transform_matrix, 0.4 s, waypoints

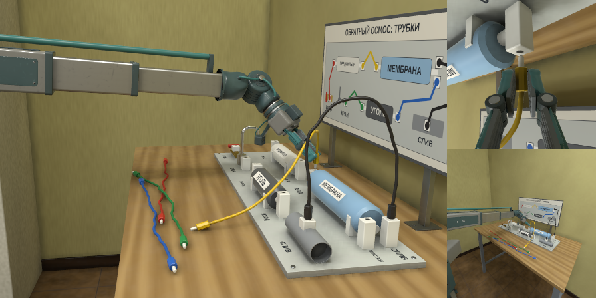R 691 -679 947, 4 -71 -70, 100 5 1, 13. Base. Camera -339 -1092 1209, 81 54 -22, 55 -83 1
matrix: -0.032 0.999 0.042 0.691 0.701 0.053 -0.711 -0.679 -0.713 0.007 -0.701 0.947; gripper: 0.013
base: 0.000 0.000 0.000

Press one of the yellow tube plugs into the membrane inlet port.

matrix: -0.046 0.999 0.029 0.689 0.691 0.053 -0.720 -0.677 -0.721 -0.013 -0.693 0.935; gripper: 0.000
